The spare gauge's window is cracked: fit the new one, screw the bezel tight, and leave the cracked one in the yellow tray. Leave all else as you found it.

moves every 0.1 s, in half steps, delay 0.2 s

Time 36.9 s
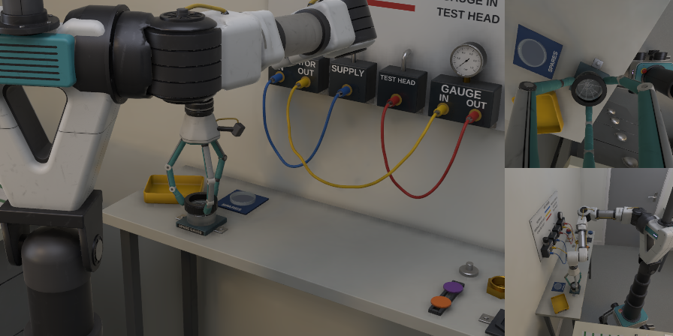C524 R472698655500600500438500421064t500462698i533520699m466520699e536589601

R578492434500536500500e569492428
R583502429498544500500e571498420
R583508431498546500500
R571526438498544500500
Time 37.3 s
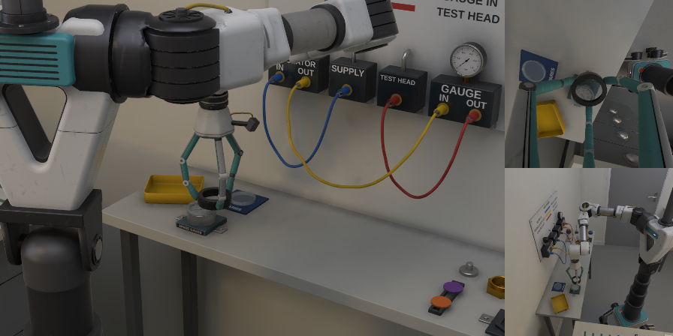C524 R481694648500600500430500429064t500462698i533520699m466520699e546585592

R556546452500540498500i461475485m540475485
R533564468500528498500
R515570485
R501558496
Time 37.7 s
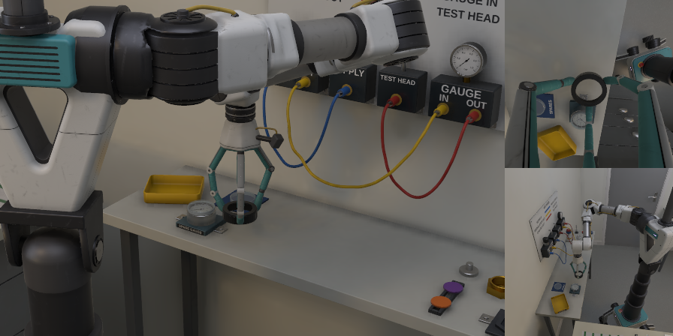C524 R494697637500600500414500449064t500462698i533519699m466520699e555587580

R496542499500500500500
R496524497
R498510498
hold
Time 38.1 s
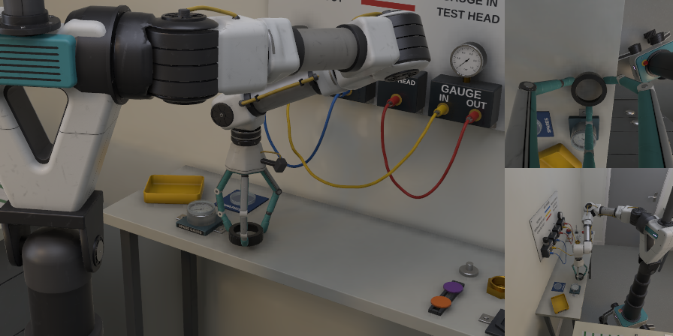C524 R496708635500600500411500455064t500462698i533519699m467520699e555593580

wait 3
Rt500524495i470481491m531480491
Rt500508499i489493498m511493498
Rt500499500i501500500m499500500
Rt500499500i501501500m499501500
Rt500499500i501501500m499501500
R498492498t500498500i501501500m499501500
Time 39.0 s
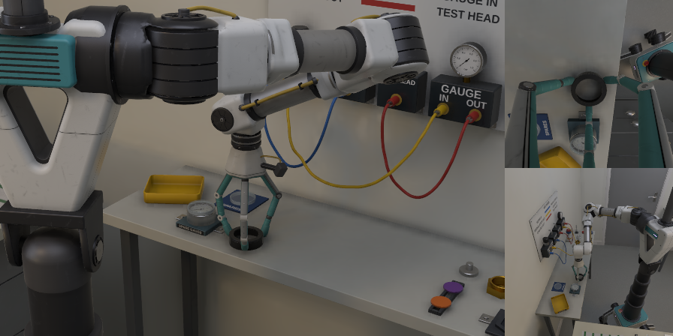C524 R496710635500600500411500455068t500460699i535520699m465521699e555593580

R498472498t500496500i503501500m497502500
R496448499500502500500i503501500m497501500
R486422508500510500500e507466493
R474414519500522500500i501501500e496458511
R448430539500534500500e476468538
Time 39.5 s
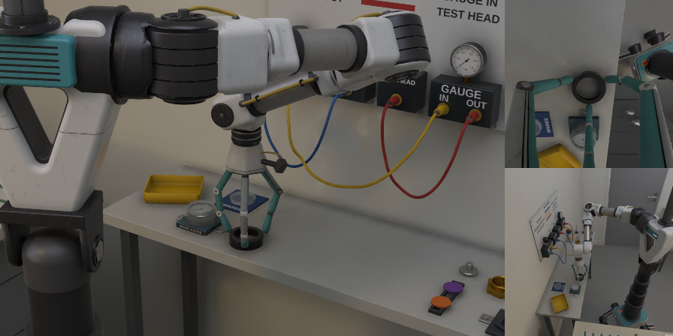C524 R496706635500600500411500455075t500456699i538522699m462523699e555592579

R426460555500542500500t500499501
R411482568500548500500
R405494571500548500500
R409508568500540500500
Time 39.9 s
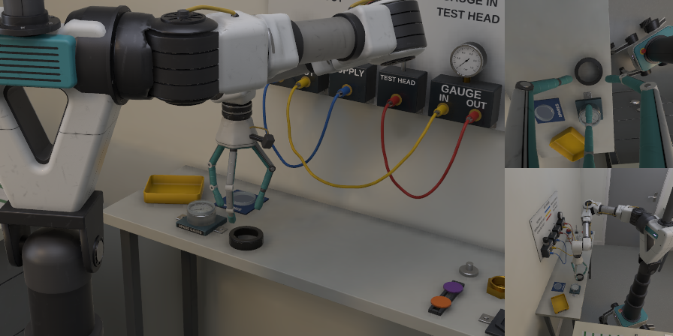C524 R490695641500600500405500470076t500455699i538522699m461522699e552587584

R421522558500528500500
R448536539500516500500
R472540519
R491530504
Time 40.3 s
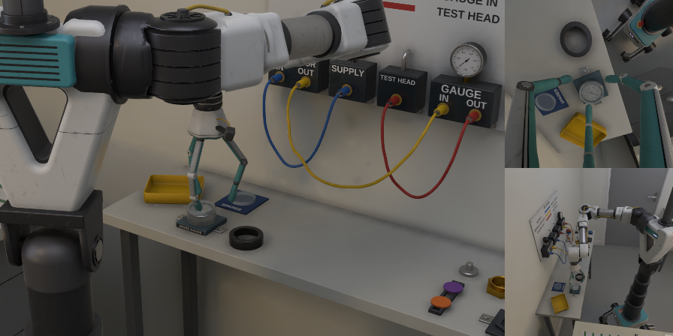C524 R475696652500600500400500494077t500455700i538522699m461522699e540590597

hold
hold
hold
hold
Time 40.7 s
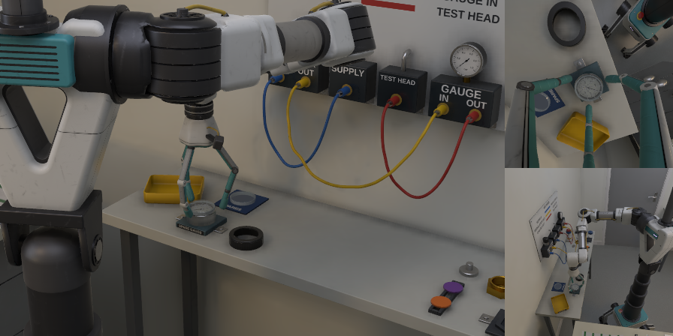C524 R472701655500600500400500497077t500455700i538522699m461522699e536593600

Rt500506500i495497500m505497500
Rt500511500i491494500m510494500
R496498497t500512500i490494500m510494500
Rt500503499i496498499m504498499
Rt500507498i491495498m509495498
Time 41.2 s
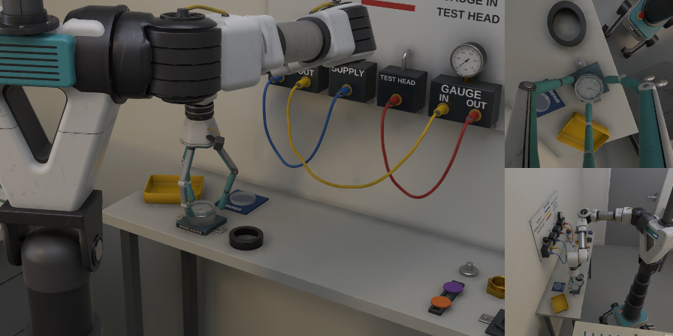C524 R472701655500600500400500497065t500461700i534519699m466519699e537594600

Rt500512497i484491496m516491496
R498486500t500514497i483490496m517490496
R495466503m517490496e502480500
R488454520500506498500t500512498i483491496e492476509
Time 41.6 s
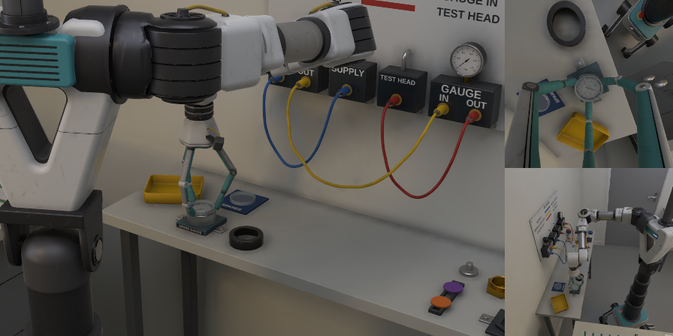C524 R472701655500600500400500497054t500467699i529517699m471517699e536594600

R476460542500520498500e473482523
R463476562500532500500e454496536
R460490572500540500500e443502542
R459496574500544500500e437510543
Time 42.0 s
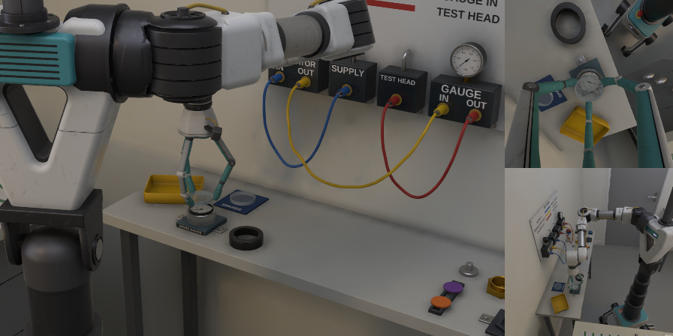C524 R470696658500600500400500500053t500468699i529517699m471517699e535590602

R459496574502546498500
R457496573502546500500
R459498574502546500500
R459498574502546500500
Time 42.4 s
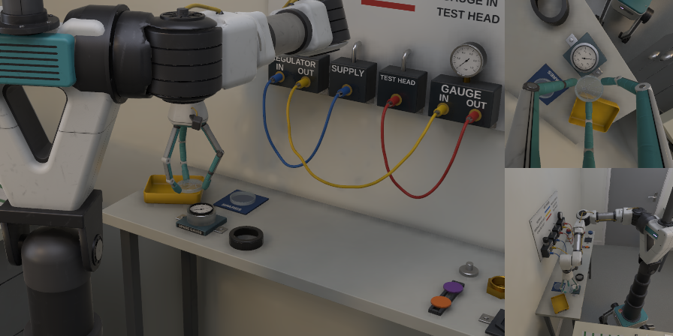C524 R464695670500600499403500524053t500468699i529517699m471517699e525591609

R459500574500546500500
R463508562500538498500
R473522546
R485526526502510498500
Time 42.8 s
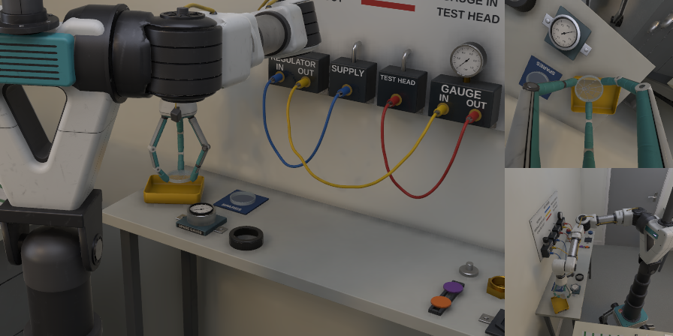C524 R457695683500600500413500549053t500468699i529517699m471517699e513594615

R494520509
R498508502
R498500500502500500500t500511498m518491496
hold
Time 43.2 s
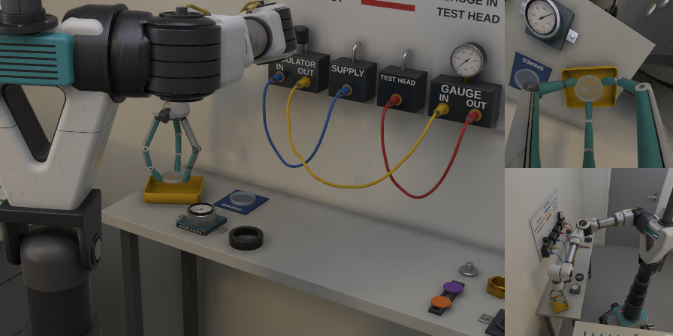C524 R454699689500600499419501558053t500468699i529517699m471517699e504598617

R498498498
R498498498
hold
R498502498
R498520498e489508502
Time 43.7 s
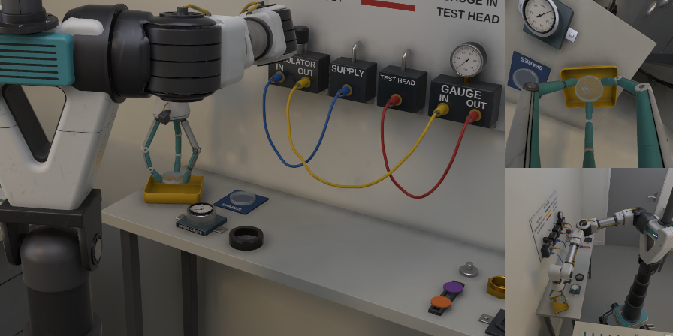C524 R454700690500600500419500558053t500468699i529517699m471517699e505598617

R498540498
R498552498i482492496
R496550497
R496534497
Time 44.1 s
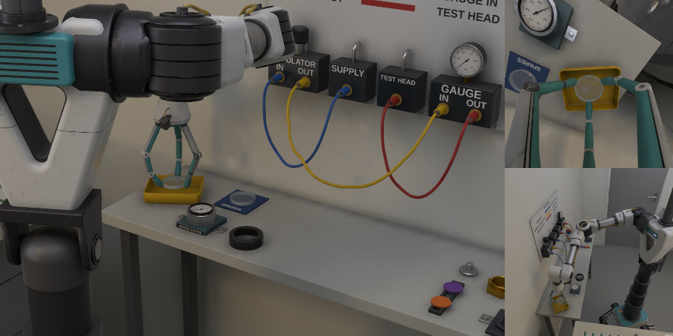C524 R454704690500600500419500558053t500468699i529517699m471517699e504599618

hold
hold
hold
hold
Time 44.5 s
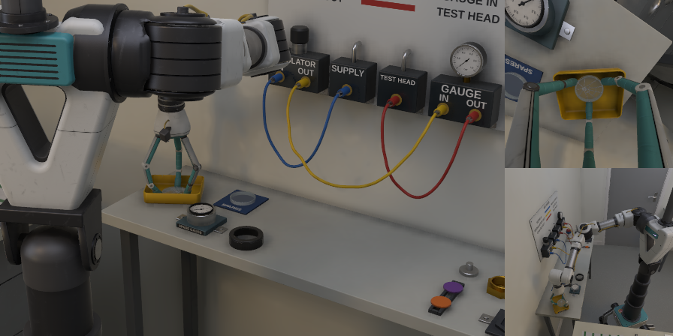C524 R454709689500600500419500558053t500468699i529517699m471517699e501603617

Rt500505499i491495498m509495498
Rt500501500i500500501m500500501
Rt500499500i501501500m499500500
Rt500498500i501501500m499501500
Rt500498500i501501500m499501500
R498494498t500498500i501501500m498501500
R498474498i502501500
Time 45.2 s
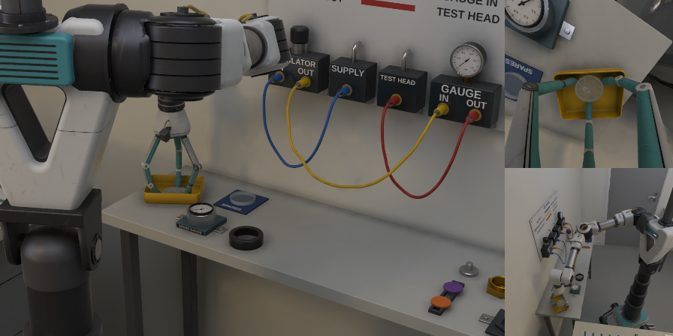C524 R454709690500600500419500558058t500466699i531518699m469518700e501603617

R502452498t500499500
R517428495t500499500
R538422491500502500500t500498501e548452493
R572438487e567458482
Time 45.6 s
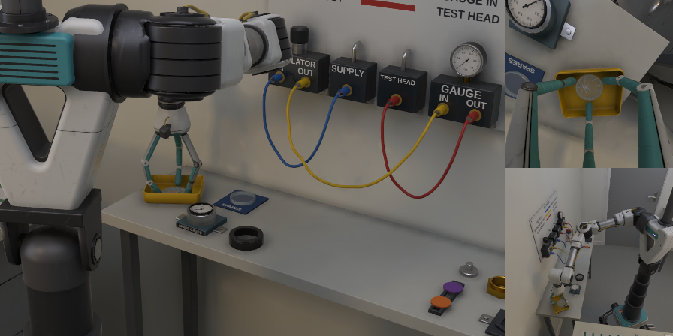C524 R454706690500600500419500558061t500464699i532519699m467519700e503602617

R599466483498504500500e577472470
R618488480498504500500e580488465
R622496479500504500500e579494462
R620498479500504500500e575496460
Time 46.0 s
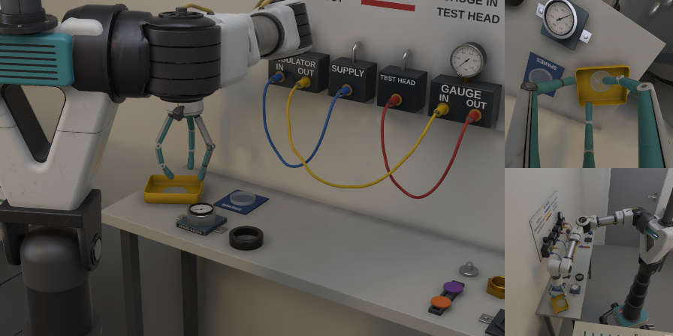C524 R464696688500600501419500559063t500462700i533519699m467519700e513595615

R612502479500504500500e565498462
R587512484
R555524490
R525522495
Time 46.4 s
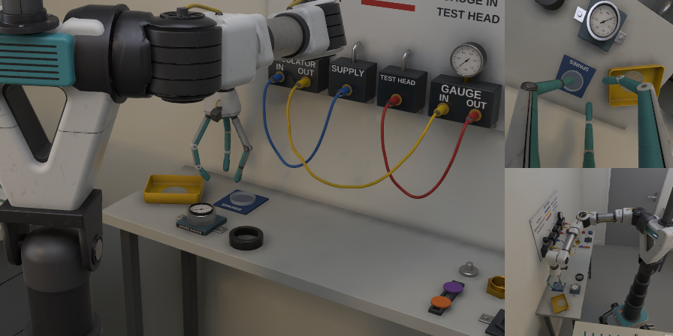C524 R485696685500600500421500561063t500462700i533519699m467519700e526593608

R509514498
R500502498
hold
hold
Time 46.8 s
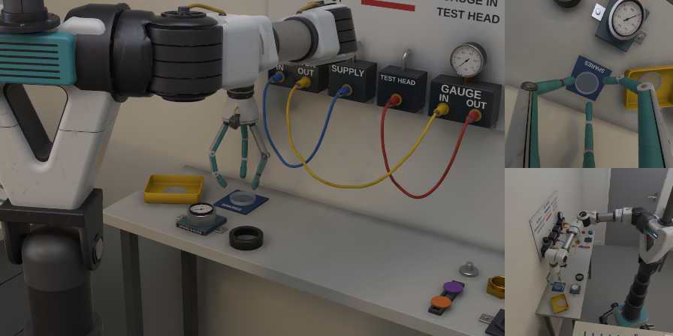C524 R492700684500600500421500561063t500462700i533519699m467519700e529595605

R502518498t500498500i503501500m497501500
R506540501t500496500i504502500m496502500
R508554500
R504550501
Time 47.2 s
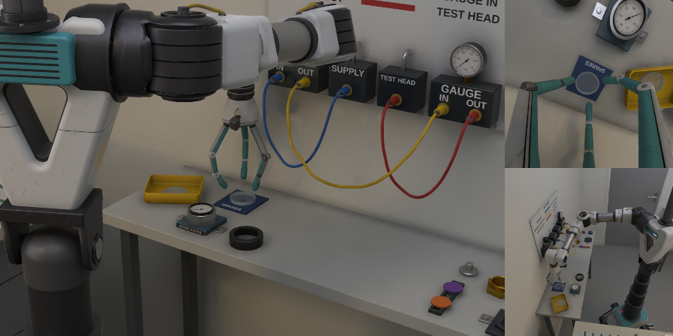C524 R493701684500600500421500561066t500461700i534520699m466520700e529595605

R500534498
hold
hold
hold
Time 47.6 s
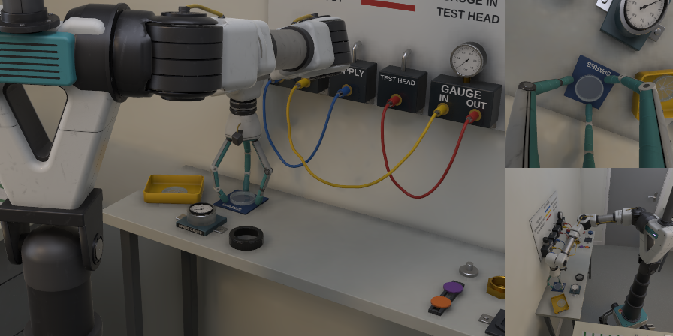C524 R494709684500600500421500561071t500458700i536521699m464521699e527600606

Rt500506500i495497500m505497500
Rt500511500i491495500m509495500
Rt500505499i494496499m506497499
Rt500511498i487492498m513493498
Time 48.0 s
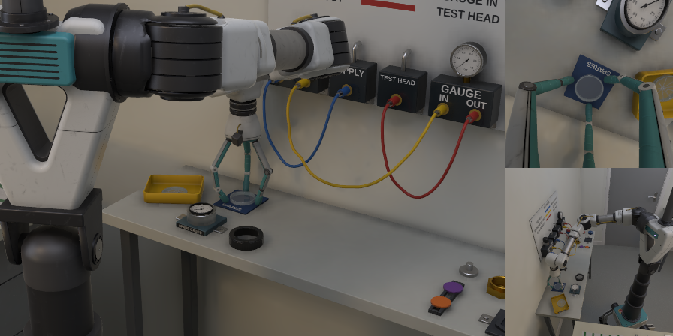C524 R494709684500600500421500561065t500461700i534520699m466519699e527601606

Rt500514497i482490496m519490496
Rt500514497m518490496
R498488498
R498466498
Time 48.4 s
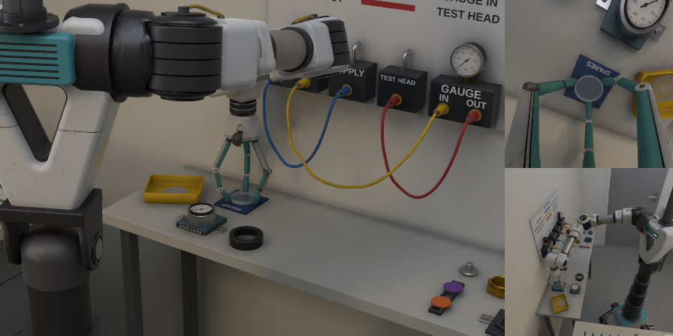C524 R494710684500600500421500561054t500467699i529516699m471517699e527601606

R493438493m517489496e517464495
R485412483e526450491
R471416462500496500500e531450488
R455442440498490500500
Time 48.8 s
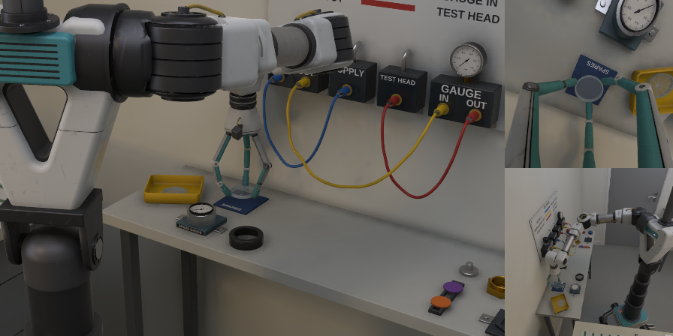C524 R493704684500600500421500561053t500467699i528517699m471517699e529599605

R443472424498480500500i486492496m517487495
R440490421498468500500
R442496423500460500500
R443498426500456500500
